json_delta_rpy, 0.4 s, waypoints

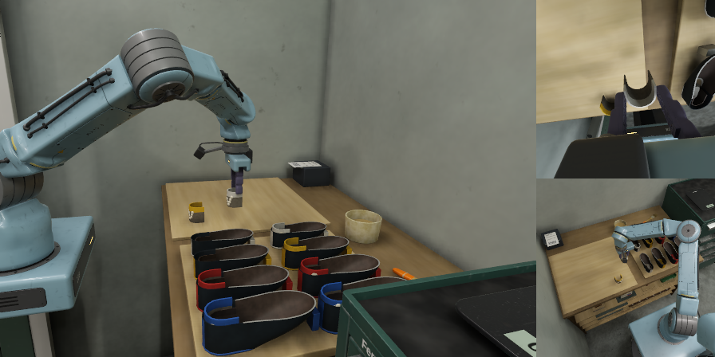R 553 94 127, -1 -1 -100, 3 -100 1, 39. Camera 357 -820 416, 29 92 -28, 96 -29 3

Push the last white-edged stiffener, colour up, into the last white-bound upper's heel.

{"arm": {"position": {"x": -61.2, "y": -90.5, "z": 12.1}, "rotation": {"roll": 0.1, "pitch": 0.4, "yaw": -0.8}, "grip": 0.46}}
